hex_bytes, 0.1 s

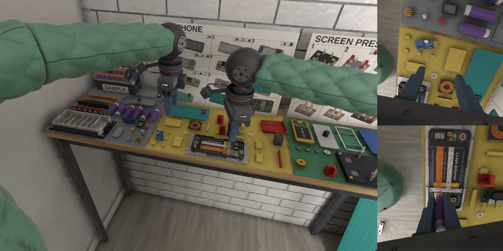R 136 413 487, 0 100 -1, -6 1 100, 13. L -44 391 595, 0 100 0, 21 0 98, 51. Camera 488, 2 62 79, 100 -3 0

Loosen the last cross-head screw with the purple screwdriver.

802822800804802AB4FEE80080080080080080088C
